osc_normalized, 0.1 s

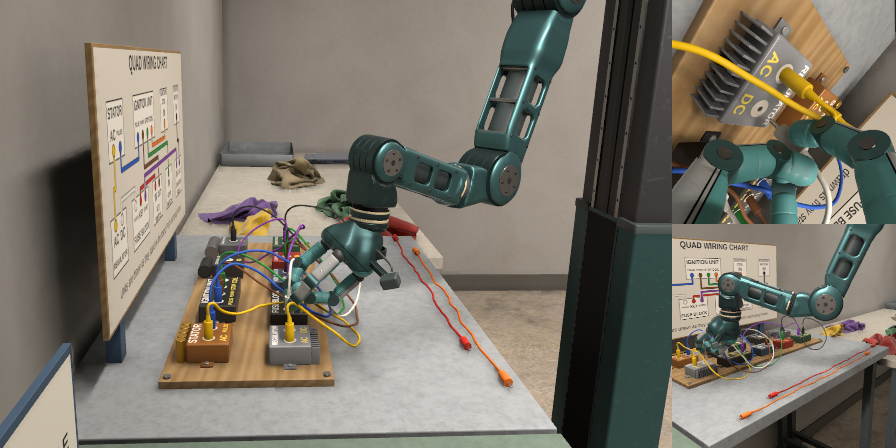R 516 238 963, 71 13 -70, 69 11 72, 11, tips 0 15 129, 11 6 151, -11 7 151. Base. Camera 551 1150 1310, -10 -97 -24, -100 9 3

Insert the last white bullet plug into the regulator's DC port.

[0.001, 0.003, -0.016, 0.000, 0.000, 0.000, 1.00, 0.000, 0.000, 0.000, 0.000, 0.000, 0.000, 0.000, 0.000, 0.000, 0.000, 0.000, 0.000]
